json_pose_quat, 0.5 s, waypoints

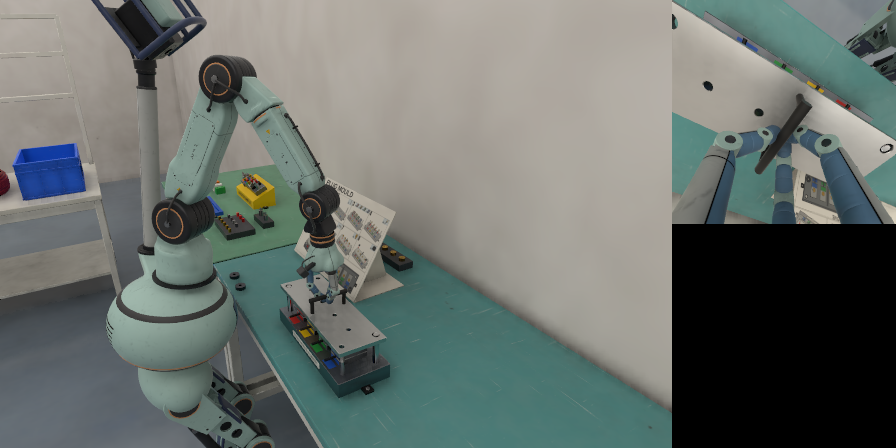R 244 -277 148, 3 -2 -100, 0 100 -2, 0, tips 0 -12 145, 6 2 145, -4 2 146. Base. Camera -199 -1156 765, 44 81 -39, 88 -48 -2
{"arm": {"position": [0.244, -0.277, 0.148], "rotation": [0.015, 0.001, 1.000, -0.010], "gripper": 0.000, "thumb": [0.000, -0.012, 0.145], "index": [0.006, 0.002, 0.145], "middle": [-0.004, 0.002, 0.146]}, "base": [0.000, 0.000, 0.000]}

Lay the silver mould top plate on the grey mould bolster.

{"arm": {"position": [0.243, -0.277, 0.140], "rotation": [0.016, 0.001, 1.000, -0.012], "gripper": 0.030, "thumb": [0.000, 0.011, 0.130], "index": [-0.024, -0.014, 0.117], "middle": [0.027, -0.016, 0.116]}}
